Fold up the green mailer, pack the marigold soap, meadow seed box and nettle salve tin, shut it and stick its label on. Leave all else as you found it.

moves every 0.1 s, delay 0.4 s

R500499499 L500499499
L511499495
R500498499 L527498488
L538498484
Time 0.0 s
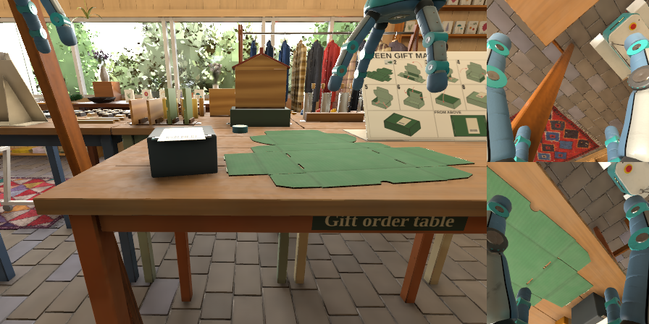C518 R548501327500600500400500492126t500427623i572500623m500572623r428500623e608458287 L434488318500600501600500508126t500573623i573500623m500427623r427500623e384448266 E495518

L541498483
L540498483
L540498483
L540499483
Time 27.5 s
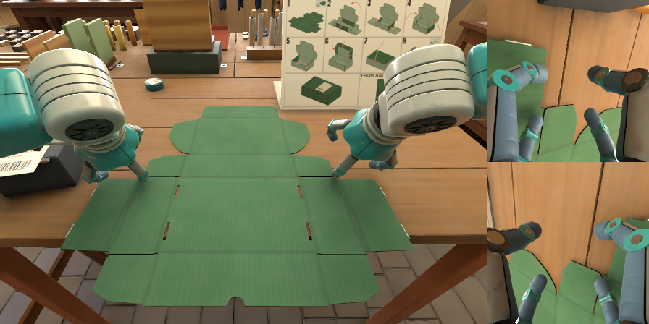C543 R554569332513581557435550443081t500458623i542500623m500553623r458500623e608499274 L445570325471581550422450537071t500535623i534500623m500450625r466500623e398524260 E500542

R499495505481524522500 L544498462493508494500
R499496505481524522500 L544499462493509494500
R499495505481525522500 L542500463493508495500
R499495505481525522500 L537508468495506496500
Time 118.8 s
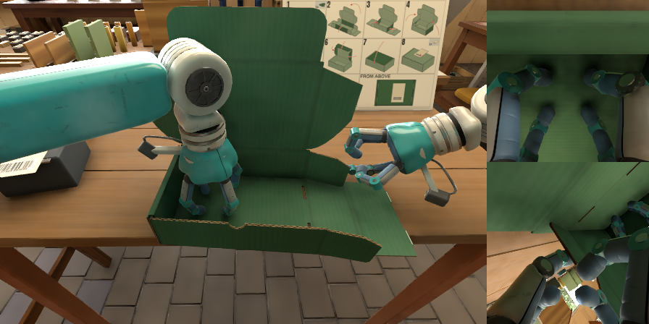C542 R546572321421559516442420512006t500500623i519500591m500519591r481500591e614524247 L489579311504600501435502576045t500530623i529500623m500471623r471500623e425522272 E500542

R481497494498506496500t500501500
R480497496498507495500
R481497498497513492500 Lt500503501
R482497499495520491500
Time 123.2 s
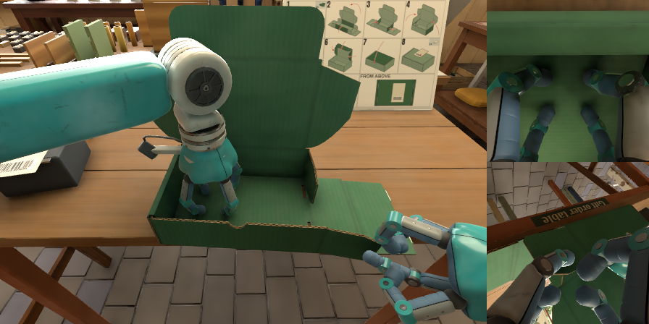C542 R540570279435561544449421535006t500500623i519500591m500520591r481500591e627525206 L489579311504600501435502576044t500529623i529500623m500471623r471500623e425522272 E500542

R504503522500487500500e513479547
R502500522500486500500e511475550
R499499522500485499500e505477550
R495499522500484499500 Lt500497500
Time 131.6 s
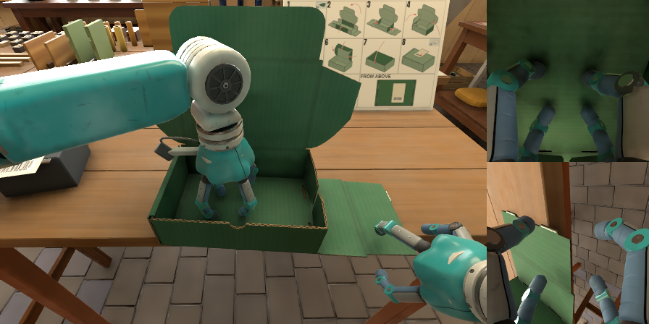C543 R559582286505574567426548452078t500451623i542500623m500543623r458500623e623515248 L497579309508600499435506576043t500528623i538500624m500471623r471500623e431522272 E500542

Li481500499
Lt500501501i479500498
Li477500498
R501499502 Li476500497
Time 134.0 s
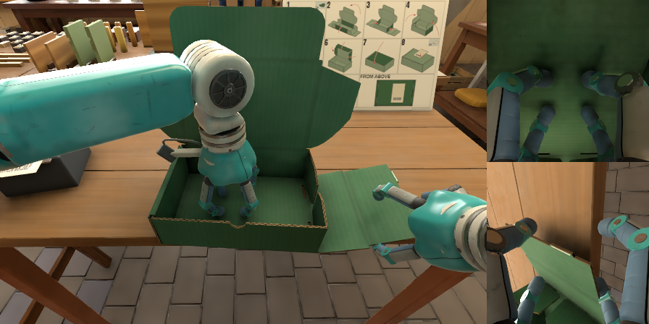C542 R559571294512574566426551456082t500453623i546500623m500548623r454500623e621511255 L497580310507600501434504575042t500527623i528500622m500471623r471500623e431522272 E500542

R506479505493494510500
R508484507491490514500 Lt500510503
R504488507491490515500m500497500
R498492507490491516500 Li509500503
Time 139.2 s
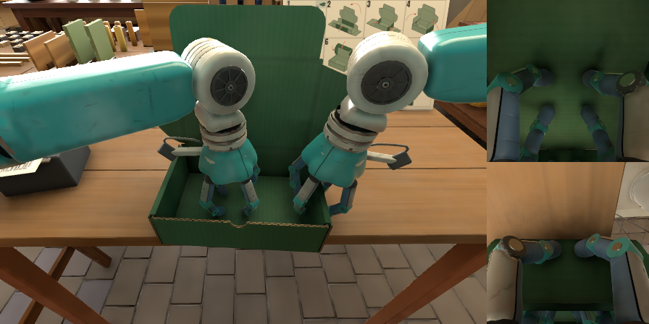C543 R529576306483599501426488434026t500482619i518500620m500522621r478500620e601504276 L497579310507600499435505576043t500529622i529500623m500471623r471500623e432522272 E500542

R501501502499500488500t500505497i485501491r516501491 Lt500505503
R501502502499500487500t500506497i484501491m500483491r516501491
R501501502500500492500i484501490
Rt500512495i479500488m500480489r520500489
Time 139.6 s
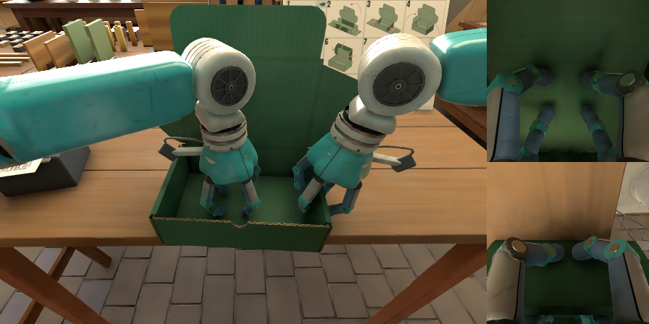C543 R530576306482598501426488434018t500486618i514500618m500517619r483500619e602504275 L497579310507600500435505576043t500529622i529500623m500471623r471500623e432522272 E500542

Rt500513493i478500486m500479487r521500487 Lt500505502
Rt500513492i477500485m500478486r522500486
R502501502500501499500t500513492
R501500501t500506496i486500491m500486492r513500492
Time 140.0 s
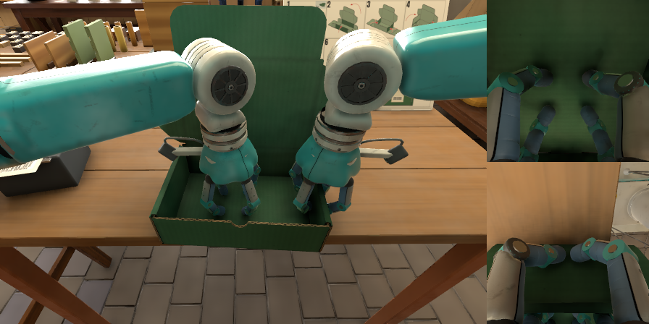C542 R530577306498600500425499434013t500488617i513500618m500514617r487500617e595503279 L498579310507600500435505576043t500528623i529500623m500471623r471500623e432522272 E500542

R501498501500501498500t500491502i504500501m500504501r496500501
Rt500480505i518500505m500517505r482500505 Lt500505501
R501498502t500479505i522500505m500520505r479500505
Rt500487503m500519504r482500504
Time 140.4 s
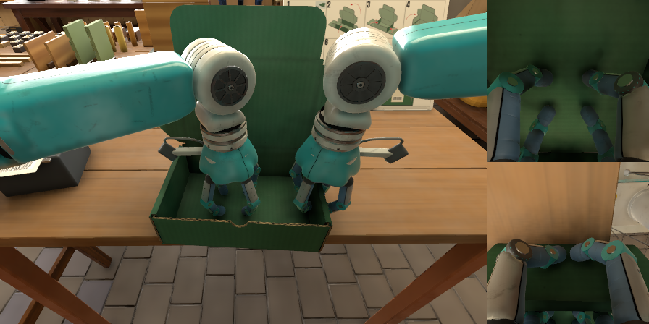C542 R530577307498600501425499434012t500488618i513500618m500514618r487500618e595503280 L498579310507600500435505576043t500528623i529500623m500471623r471500623e431522272 E500542

Ri508500501m500508501r492500501
Ri502500500m500502500r499500500
hold
Rm500499500
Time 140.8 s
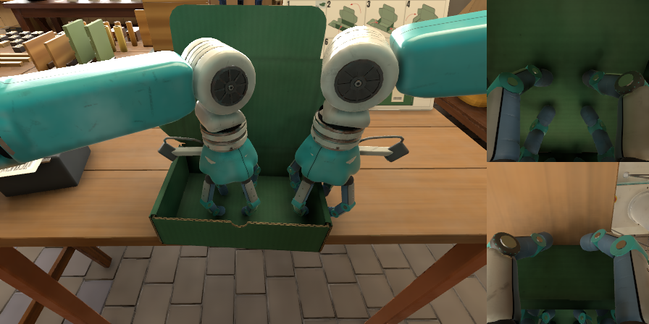C542 R530576307500600501425500434046t500469623i529500623m500529623r471500623e594502280 L497579310507600500435505576043t500528623i529500623m500471623r471500623e431522272 E500542

hold
hold
Li513500504
R500499500
R499499499
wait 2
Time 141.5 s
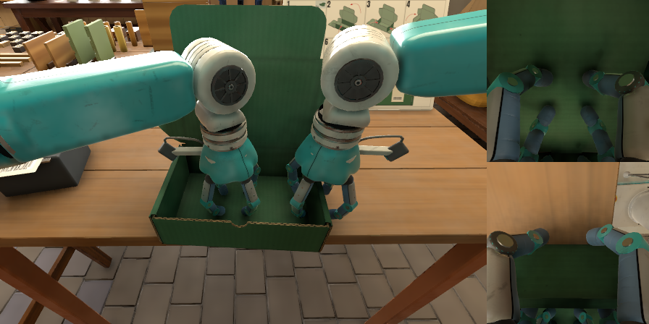C542 R530576307500600501424500434053t500467623i533500623m500533623r467500623e594502280 L497579310507600500435505576043t500528623i529500623m500471623r471500623e431522272 E500542

R500500501
hold
R500490501t500506500i495500500m500495500r505500500
R500471501 Lt500504502
R500462501t500506500i495500500m500495500r505500500
R500465500t500506500i495500500m500494500r505500500
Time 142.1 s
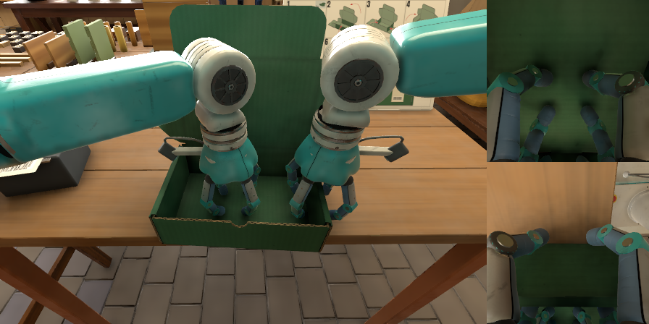C542 R530576306500600501424500434053t500467623i533500623m500533623r467500623e594502280 L497579310507600500435505576043t500528623i529500623m500471623r471500623e432522272 E500542

R500477500t500506500i495500500m500495500r505500500
R500490501t500506500i495500500m500494500r505500500
Rt500506500i494500500m500494500r505500500
Rt500506500i494500500m500494500r505500500
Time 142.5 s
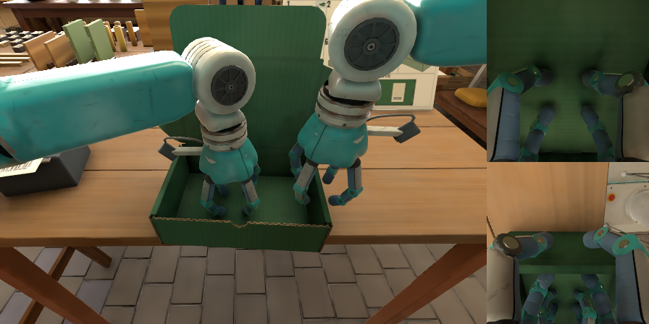C542 R530566306500600501425501434043t500473623i529500623m500529623r472500623e596498281 L497579310507600500435505576043t500528623i529500623m500471623r471500623e432522272 E500542

R500501501t500506500i494500500m500494500r505500500
Rt500506500i494500500m500494500r506500500
R500501500t500506500i494500500m500494500r506500500
Rt500506500i494500500m500494500r506500500
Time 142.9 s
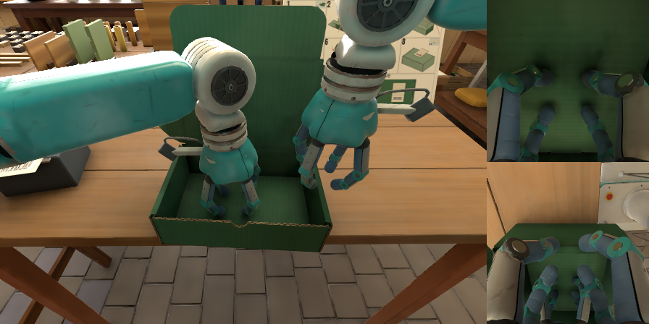C542 R530560306500600501424500434029t500480623i523500623m500522623r477500623e597495282 L498579310507600500435505576043t500528623i529500623m500471623r471500623e431522272 E500542

R500501501t500506500i494500500m500494500r506500500
Rt500506499i494500499m500494499r506500499
Rt500506499i494500499m500493499r506500499 Li514500504
R500500500t500504500i494500500m500494500r506500500
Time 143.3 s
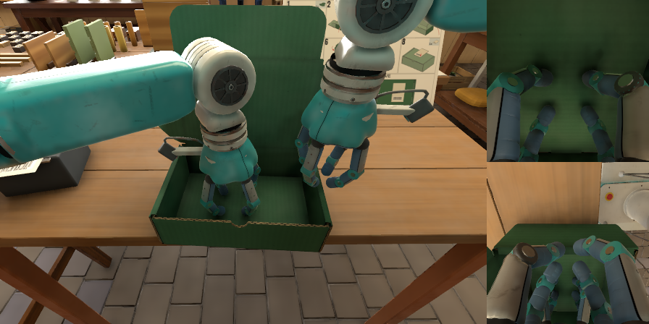C542 R530561306500600501424500434014t500488624i516500624m500516624r483500624e597495282 L497579310507600500435505576043t500528623i529500623m500471623r471500623e431522272 E500542

R500502500i494500500m500495500r505500500
R500504501i493500499m500495499r507500499
R500505501t500505497i493500496m500494496r507500496
R501508501t500506497i491500495m500492496r508500496 Lt500504501
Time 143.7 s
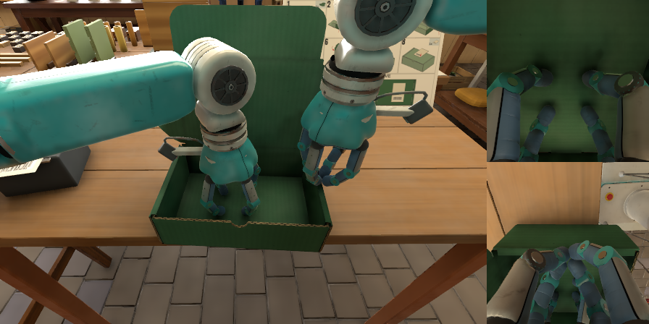C542 R530561306500600501424500434001t500495623i510500623m500509623r490500623e596495282 L497579310507600500435505576043t500528623i529500623m500471623r471500623e431522272 E500542

R501510501t500506497r508500496
R501512501t500509495i487500493m500488494r512500493
R501513501499500499500t500510495i485500492m500487494r514500493
R501513501t500511494i484500491m500486492r515500491 Lt500504501i514500503
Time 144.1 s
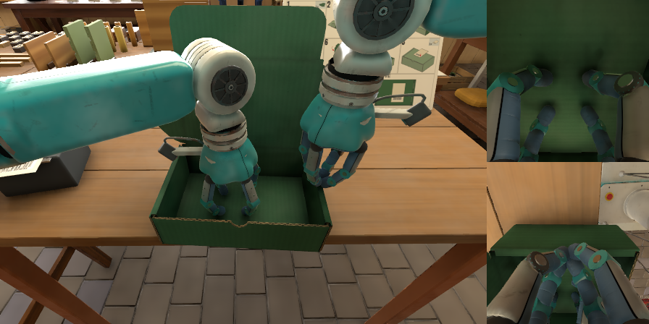C542 R529562306500600501425500434000t500495624i509500625m500507624r491500625e596496282 L498579310507600500435505576043t500528623i529500623m500471623r471500623e431522272 E500542

Ri483500490m500485492r516500491
Rt500512493i481500489m500484490r517500489
Rt500513492i480500488m500483489r519500488
R502506501t500510494i483500490m500487491r515500490 L499503498500499499500t500514501i524500502m500491500r492500500
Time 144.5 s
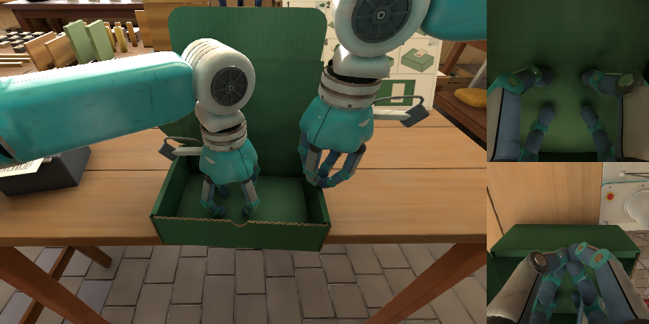C542 R529562307500600501425500434000t500496624i509500625m500505623r491500624e596496283 L497579310507600500435505576043t500528623i528500623m500471623r471500623e432522273 E500542

R502493501t500496498i498500495m500501497r502500496 L499487497501499500500t500525500i535500500m500483500r483500500
R506482500500500501500t500484500i514500498m500518500r486500499e509487501 L500467495504497501500t500526498i538500497m500484499r484500499
R512474499500499503500t500480500i520500499m500523500r480500499 L503449491508495503500t500508499i514500497m500489499r489500499
R522475496500498505500t500480501m500520502r482500501 L504450482510495505500t500497500i492500499r495500500
R531478497500497506500m500512501 L505463472510496505500t500493501i485500501
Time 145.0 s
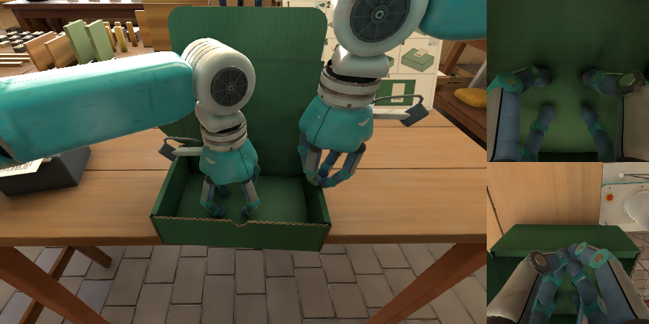C542 R529562306500600500425501434000t500496624i509500625m500505623r491500624e596496282 L498579310507600500435505576048t500532623i531500623m500470624r470500623e431522272 E500542

R534481495500496507500 L505479461509498503500m500499500e497495504
R533483491500497508500 L505493449508499501500i494500500e494489509
R528487484500498507500 L504503445507500500500i497500500e498490508
R522493474500499505500 L504510447506500500500e505495504
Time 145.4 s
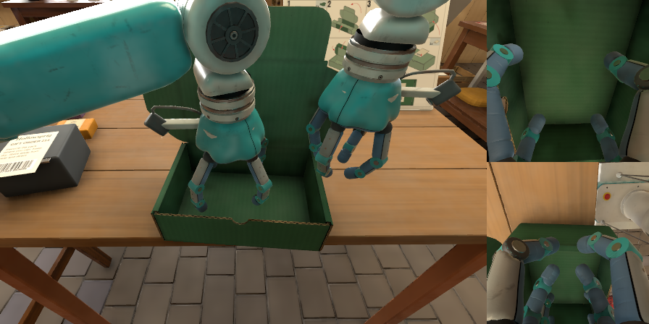C543 R535554306496600500426497433034t500477623i524500623m500524623r476500623e604490280 L498562305503599510431494572083t500551623i559500622m500454623r454500623e429519274 E500542

R516497467500500504500 L503523462504500500500e506504497
R514498463500501505500 L501540482502500500500
R510499470 L500540501
R504499485 L500522516
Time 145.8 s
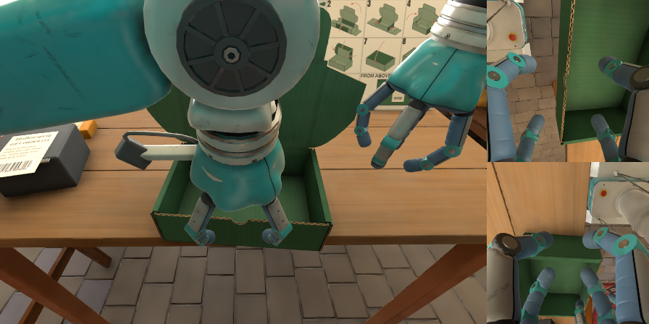C543 R548547302486599500430490430044t500471624i529500623m500529623r472500623e620485270 L500557286500597524429484569080t500547623i547500623m500453623r453500623e428516277 E500542

L499506528501500500500
R500499500499500500500 L499500535502500500500
L500500537502500500500
L500499538503500500500
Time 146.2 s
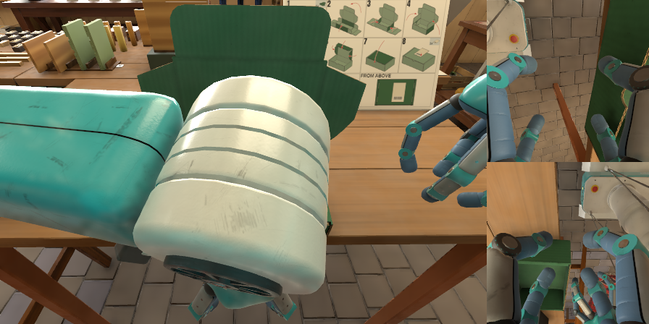C543 R554546288480598501430486430044t500471624i529500623m500529623r471500623e631483260 L501571277500596528429480568080t500547623i547500623m500453623r453500623e429519274 E500542

L499500538503500500500e501496503
L499500538503500500500
L500500536503500500500
L500499537503500500500
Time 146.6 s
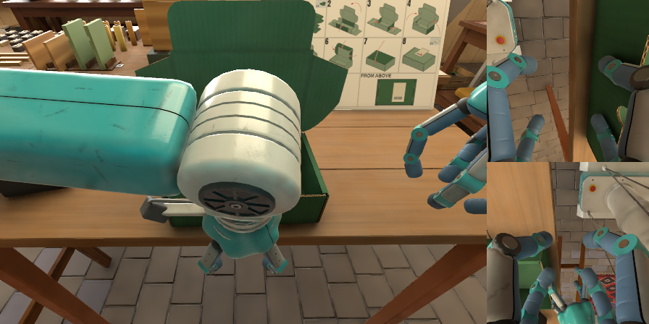C543 R554546287480598500430486430044t500471624i529500623m500529623r471500623e631483259 L501573291500595530429479568080t500547623i547500623m500453623r454500623e428516277 E500542

L500500537503500500500
L499499537503500499500
L496490523501500499500
L491473499498500500500
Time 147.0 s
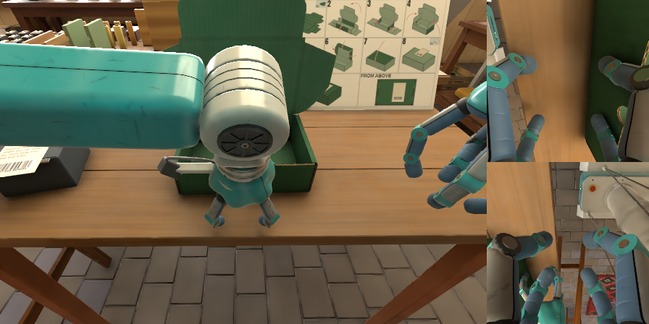C543 R554546287480598500430486430044t500471624i529500623m500529623r471500623e631483259 L501574307500594534429476567079t500547623i547500623m500453623r454500623e430513279 E500542

L481466482495500499500
L469470477493500498500
L461477477491501497500
L457481478490501496500
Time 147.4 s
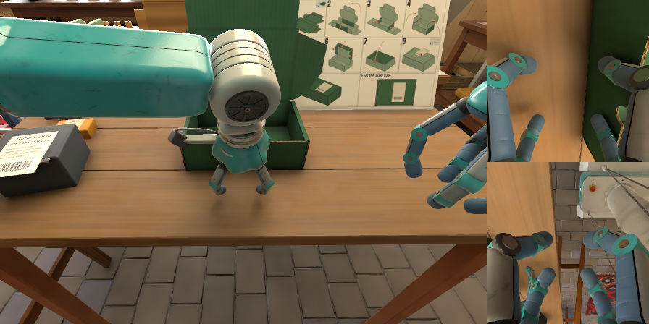C543 R554546287480598500430486430044t500471624i529500623m500529623r471500623e631483259 L500572322500593536429474566079t500546623i547500623m500453623r454500623e432510281 E500542

L456482478490501496500
R500499499 L456481477491501497500
L457481477491501497500
L457482478490501497500
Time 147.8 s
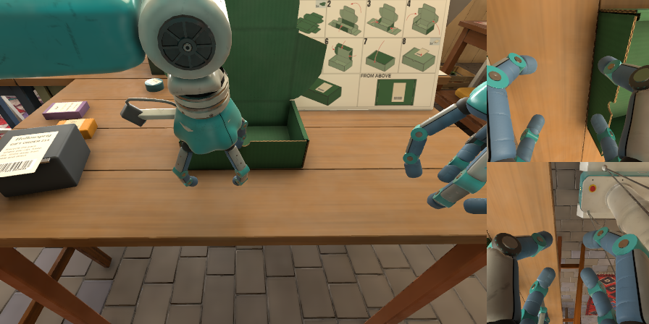C543 R554546287480598500430485430044t500471624i529500623m500529623r471500623e631483259 L489560314503596527429483569079t500546623i547500623m500453623r454500623e416506282 E500542

L457482479490501496500
L457481478490501496500
L467485483492500498500
L485492492496500499500
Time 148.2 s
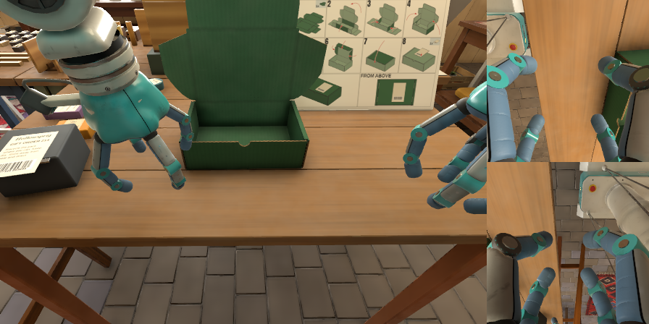C543 R554546287480598500430485430044t500471624i529500623m500529623r471500623e631483259 L470553304509599514430496571079t500546623i547500623m500453623r454500623e395502276 E500542

L497498498
hold
hold
hold
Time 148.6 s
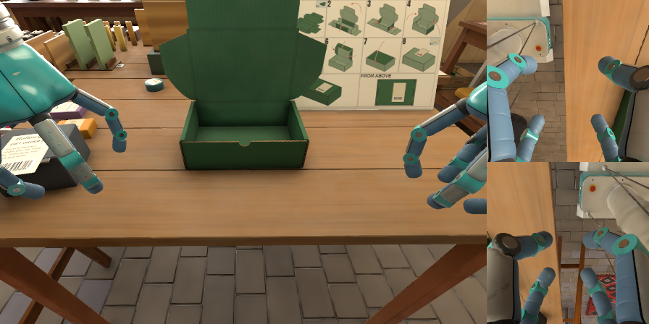C543 R554546287480598500430486430044t500471624i529500623m500529623r471500623e631483260 L452546296514599501431509571079t500546623i547500623m500453623r454500623e378496267 E500542

hold
L500499499
R500498499
hold
hold
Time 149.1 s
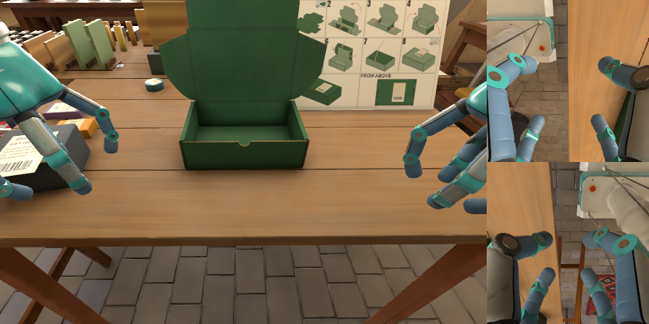C543 R554546287480598500430486430044t500471624i529500623m500529623r471500623e631483260 L452545295514599500431510571079t500546623i547500623m500453623r454500623e377495266 E500542

hold
R500499499 B504500500
B515500500
B530500500
B543500501
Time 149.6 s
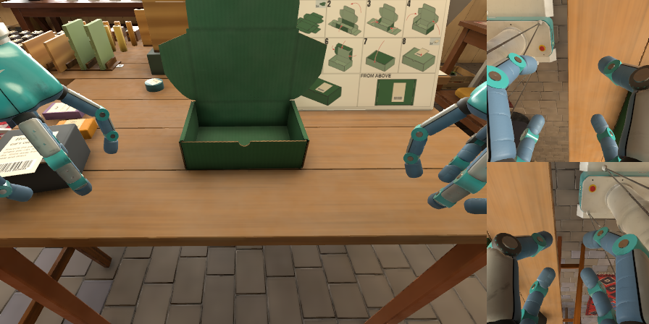C543 R554546287480598500430486430044t500471624i529500623m500529623r471500623e631483259 L451546295514599500431510571079t500546623i547500623m500453623r454500623e377495266 E500542

L500500503 B551500501
B553500501
B550500502
B542500502
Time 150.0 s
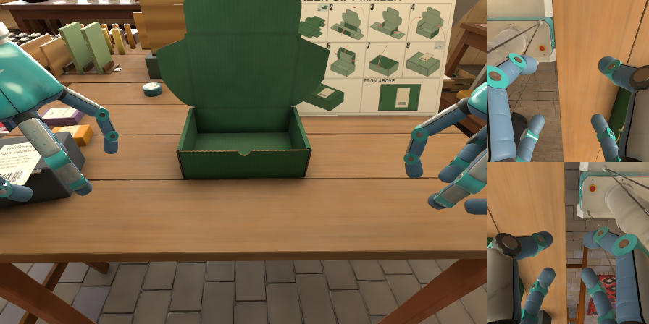C542 R554546287480598500430486430044t500471624i529500623m500529623r471500623e631483258 L451545295514599500431510571079t500546623i547500623m500453623r454500623e377495264 E500542

B530500502
B515500501
B504500495
B500500484
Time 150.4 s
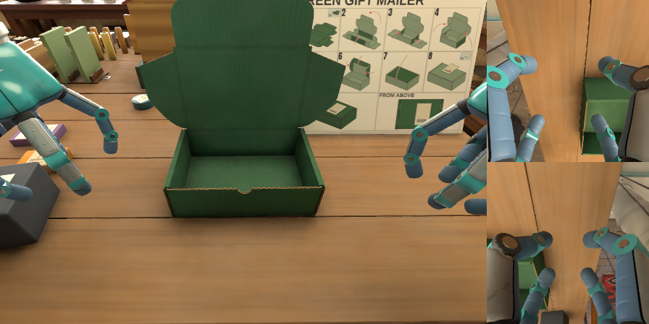C543 R554546287480598500430485430044t500471624i529500623m500529623r471500623e631483257 L451545295514599499431510571079t500546623i547500623m500453623r454500623e377495263 E500542

B500500471
R501500501 L501500502 B500500459
B499499450
L501498499 B499498443
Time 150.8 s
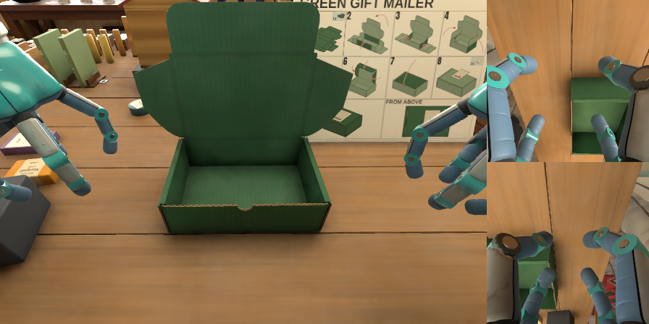C543 R554546287480598500430486430044t500471624i529500623m500529623r471500623e631483260 L451545295514599500431510571079t500546623i547500623m500453623r454500623e377495266 E500542

B499496438
R501499500 L501499501 B500494431
B500492424
B500490422
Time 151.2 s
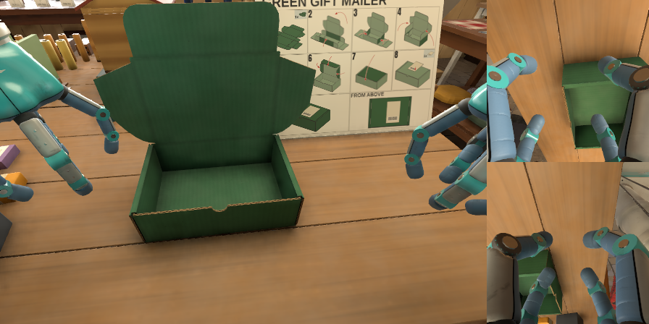C543 R554546287480598500430486430044t500471624i529500623m500529623r471500623e630483262 L452546295514599500431510571079t500546623i547500623m500453623r454500623e376495264 E500542

B500487424
B501485423
B502483423
L501499500 B503480428
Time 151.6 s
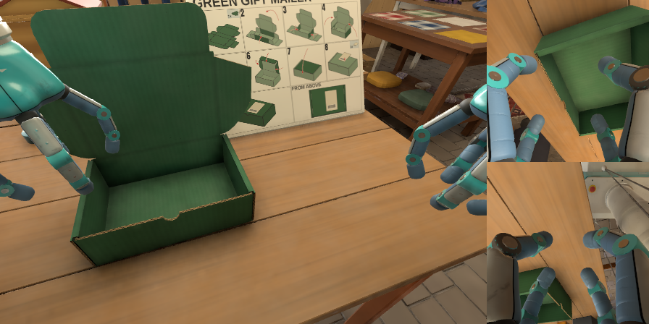C543 R555546287480598500430486430044t500471624i529500623m500529623r471500623e630483263 L452545295514599500431510571079t500546623i547500623m500453623r454500623e376495263 E500542

B504478436
R500499500 B504476446
B503474458
L499499499 B503473466
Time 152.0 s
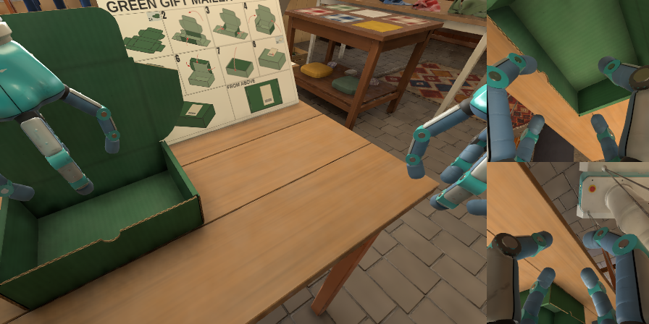C543 R555546287480598500430486430044t500471624i529500623m500529623r471500623e630483263 L452545295514599500431510571079t500546623i547500623m500453623r454500623e376495263 E500542

B502471469
R500499500 B501470481
B501469488
hold
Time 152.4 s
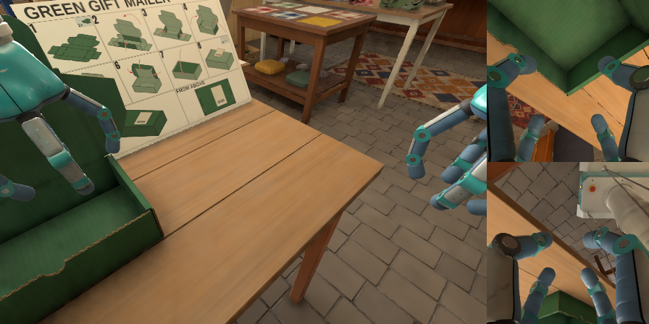C543 R555546287480598500430485430044t500471624i529500623m500529623r471500623e631483260 L452546295514599499431510571079t500546623i547500623m500453623r454500623e377495265 E500542

hold
hold
hold
hold
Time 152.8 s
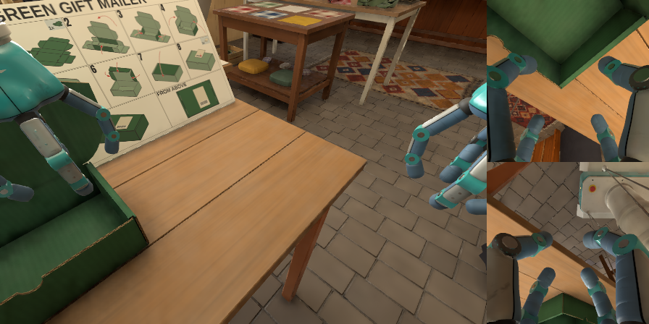C543 R555546287480598500430486430044t500471624i529500623m500529623r471500623e631483259 L452545295514599499431510571079t500546623i547500623m500453623r454500623e377495266 E500542

hold
B500500500 E504500
E522500
E552500
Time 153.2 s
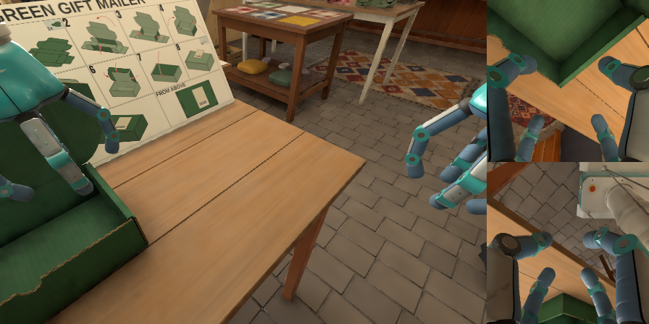C543 R555546287480598500430486430044t500471624i529500623m500529623r471500623e631483259 L452545295514599500431510571079t500546623i547500623m500453623r454500623e377495266 E500542

E586500
E614500
E632500
E635500
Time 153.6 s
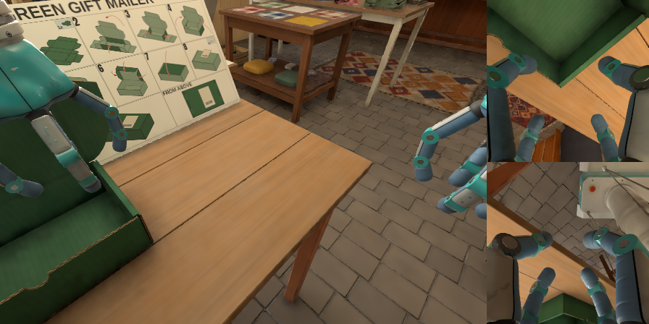C543 R558546284480598501427486433044t500471624i529500623m500529623r471500623e633483253 L455545297514599499434510575079t500546623i547500623m500453623r454500623e380495272 E503542

E624500
E598500
E563501
hold
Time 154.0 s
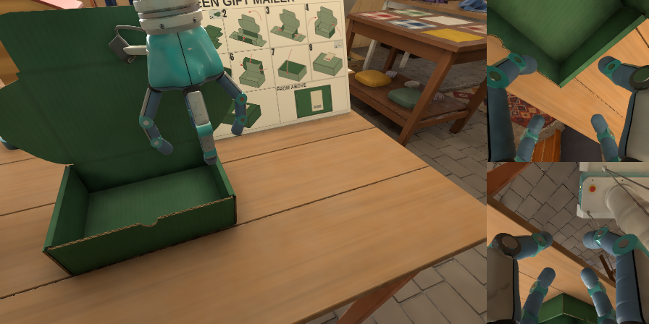C543 R579546250483598510404486475044t500471624i529500623m500529623r471500623e631483188 L495545310512599492476510597079t500546623i547500623m500453623r454500623e416495322 E530542

hold
hold
hold
hold
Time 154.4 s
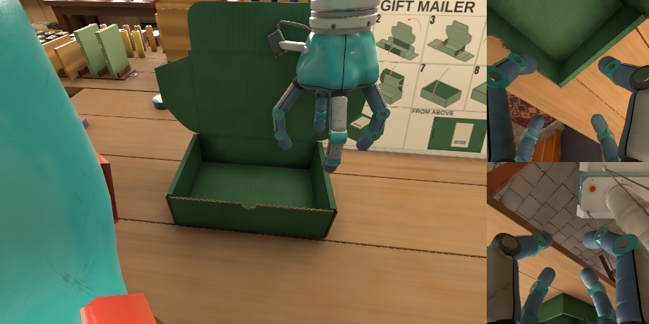C543 R583546217488598516402486515044t500471624i529500623m500529623r471500623e607483139 L529545305508599488516510598079t500546623i547500623m500453623r454500623e462495347 E554542

hold
hold
R499495500e499499499 L499495500e500495500
R499487500e498494499 L499487500e500486501
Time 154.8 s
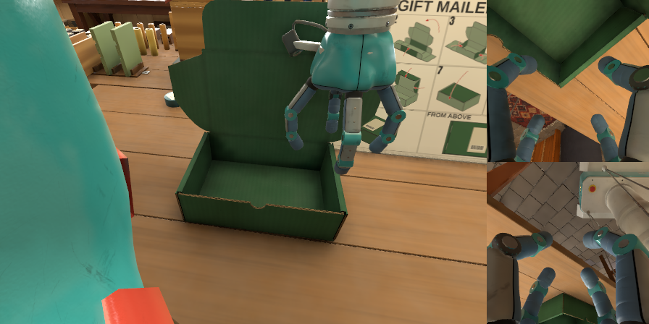C543 R583546215488598517403486517044t500471624i529500623m500529623r471500623e605483136 L531545304508599488519510598079t500546623i547500623m500453623r454500623e465495348 E555542

R499479499e498487498 L500479499e501478501
R499475499e498483498 L500475499e501475501
R500474499e498482499 L499473500e500474501
R500476500e498483499 L499476500e500476501
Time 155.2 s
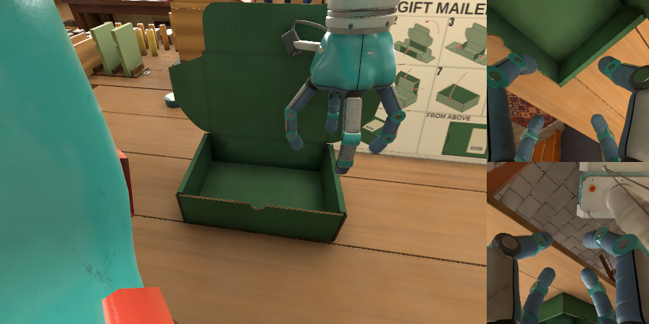C543 R583546215488598517403486517044t500471624i529500623m500529623r471500623e604484136 L531545304508599488519510598079t500546623i547500623m500453623r454500623e465496348 E555542

R499482500e498486500 L499482499e500479500
R499491500e498494500 L499491499e500488500
hold
L500499500
